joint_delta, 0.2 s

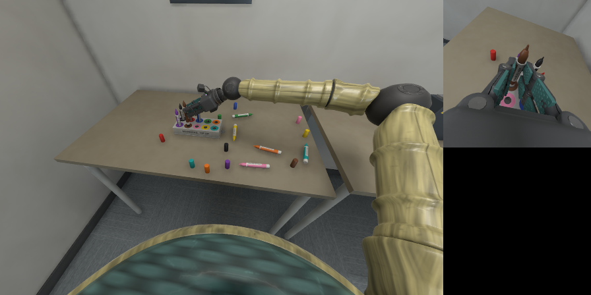R joints 101 24 80 101 -53 -28 -32, 708 248 135, 0 86 -51, 100 -1 -1, 17. Torso joints 448. Base. Camera 131 11 517, 68 10 -72, 14 -99 0

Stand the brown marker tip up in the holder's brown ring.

R492499502496494501498483 B500500500
